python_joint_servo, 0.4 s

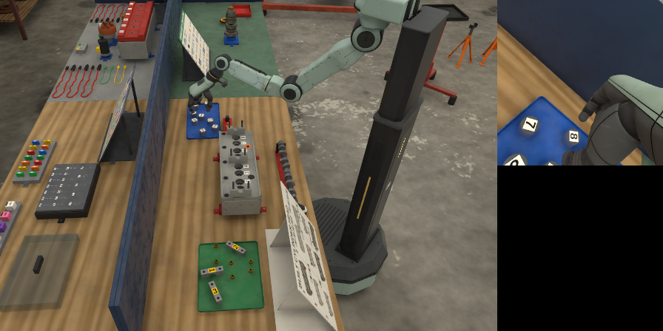R joints -18 36 72 19 -76 -30, 719 295 104, -1 0 -100, 65 76 0, 35, tips 19 19 148, 19 93 150, 8 53 89, -14 49 79. Torso joints 677. Base. Camera -453 1496 1247, 44 -60 -67, -80 -60 2
arm.servo_j([-0.316, 0.629, 1.254, 0.332, -1.330, -0.531])
arm.gripper.move(0.035)
arm.move_thumb(0.019, 0.019, 0.148)
arm.move_index(0.019, 0.093, 0.150)
arm.move_middle(0.008, 0.053, 0.089)
arm.move_ring(-0.014, 0.049, 0.079)
torso.move(0.677)
base.move(0.000, 0.000, 0.000)

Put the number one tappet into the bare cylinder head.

arm.servo_j([-0.225, 0.704, 1.021, 0.393, -1.207, -0.678])
arm.move_middle(0.008, 0.053, 0.090)
